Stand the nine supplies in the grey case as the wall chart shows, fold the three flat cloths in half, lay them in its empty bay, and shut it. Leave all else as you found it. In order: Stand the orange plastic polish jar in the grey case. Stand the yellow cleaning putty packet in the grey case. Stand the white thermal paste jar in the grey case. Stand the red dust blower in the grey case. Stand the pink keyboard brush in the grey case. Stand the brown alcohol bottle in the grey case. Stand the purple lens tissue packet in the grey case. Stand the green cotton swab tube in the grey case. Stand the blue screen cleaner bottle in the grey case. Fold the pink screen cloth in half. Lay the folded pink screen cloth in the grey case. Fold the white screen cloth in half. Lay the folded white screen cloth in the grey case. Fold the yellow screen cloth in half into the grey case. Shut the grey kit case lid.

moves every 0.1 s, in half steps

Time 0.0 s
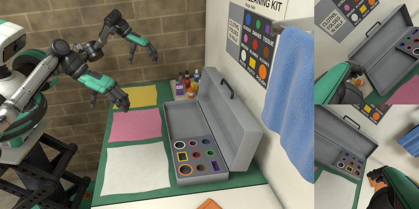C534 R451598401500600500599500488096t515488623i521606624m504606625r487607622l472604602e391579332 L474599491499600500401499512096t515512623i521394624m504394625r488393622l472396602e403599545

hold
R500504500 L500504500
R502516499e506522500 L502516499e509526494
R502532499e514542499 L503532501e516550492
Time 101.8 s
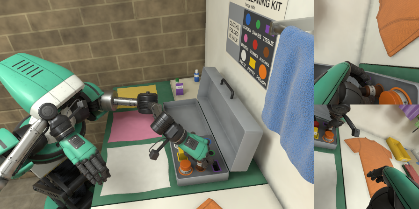C534 R435636369500600500581500442096t515488623i521606624m504606625r487607622l472604602e365629328 L524660389525591533421500561020t515472624i523439625m506437625r490457556l478458551e476642468

L498510501
L500510500
L500510500
L500510500
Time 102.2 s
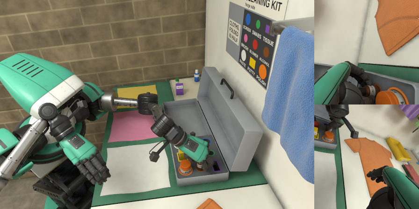C534 R435636369500600500581500442096t515488623i521606624m504606625r487607622l472604602e365629328 L524662389525591533421500561020t515472624i523439625m506437625r490457556l478458551e476643468

L498508501
L498508501
L500510500
L500498500
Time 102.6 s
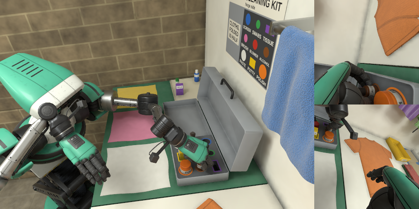C534 R435636370500600500581500442096t515488623i521606624m504606625r487607622l472604602e365628328 L523663389525591532421500561020t514472624i523439625m506436625r490457556l478458551e476643468

hold
hold
hold
hold
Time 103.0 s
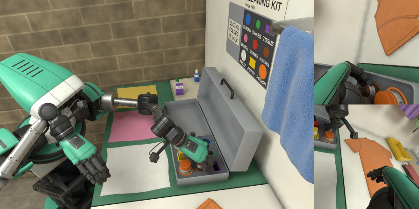C534 R435636369500600500581500442096t515488623i521606624m504606625r487607622l472604602e365629328 L523663389525591533421500561020t514472624i523439625m506436625r490457556l478458551e476643468

hold
Lt501491498i500503499m500505498
Lt500497500i500501500m500502500
Lt500501500i500499500m500499500
Lt500501500i500499500m500499500
Lt500502500i500498500m500498500
Lt500502500i500497500m500498500
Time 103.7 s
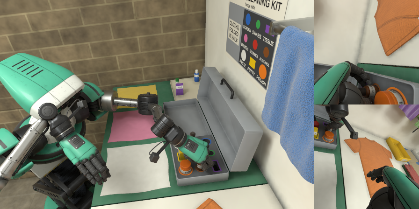C534 R435636369500600500581500442096t515488623i521606624m504606625r487607622l472604602e365629328 L523663389525591533421500561024t514475625i524437625m506434626r490457556l478458551e476643468

Lt500505500i500492500m500494500r500501502l500501501
Lt501504500r500502504l500501503
Lt501502500i500495500r500503505
Lr500501506l501501505
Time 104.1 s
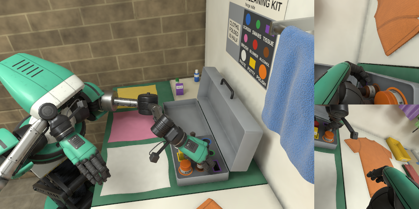C534 R435636369500600500581500442096t515488623i521606624m504606625r487607622l472604602e365629328 L523663389525591533421500561035t514479625i524429625m506429626r490459560l478460553e476643468

Lm501500500
Lr500500504l500500503
Ll500500502
hold
Lr500500501
L500496500l501500501
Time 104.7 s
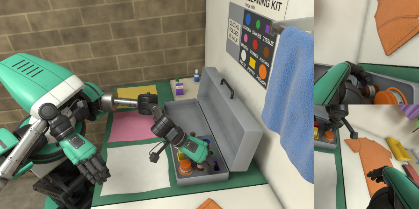C534 R435636369500600500581500442096t515488623i521606624m504606625r487607622l472604602e365629328 L523663389525591533421500561035t515479625i524429625m507429626r490460566l478460558e476643468

L500484500
L498466501
L499446503498502501500
L500434506498500501500
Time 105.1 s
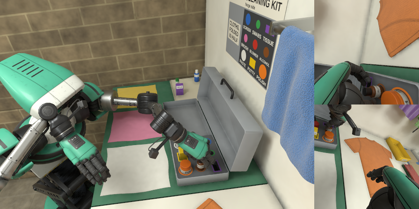C534 R435636369500600500581500442096t515488623i521606624m504606625r487607622l472604602e365629328 L523657389525591532421500561035t515479625i524429625m507429626r490460566l479460559e476641467

L498430518496496501500
L496440534494490502500
L498460559488482503500
L496482577484474502500
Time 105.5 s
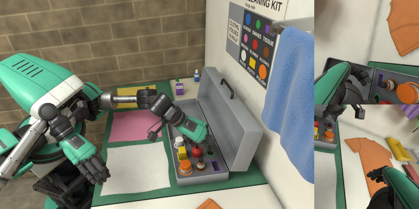C534 R435636369500600500581500442096t515488623i521606624m504606625r487607622l472604602e365629328 L523645396522593529417502556035t515479625i524429625m507429626r490460566l479460559e477637470

L496494588481470506500e513514577
L495498590481470506500
L494498593483470505500
L493500591483470505500
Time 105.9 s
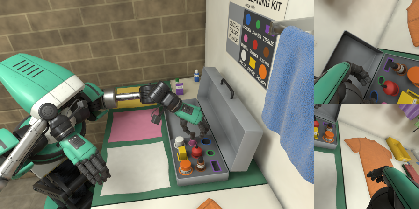C534 R435636369500600500581500442096t515488623i521606624m504606625r487607622l472604602e366629328 L522644414514597520407506537035t515479625i524429625m507429626r490460566l479460559e479640486

L494500593481470506500
L494500593481470506500
L494500593481468506500
L493500591483468507500e481506576
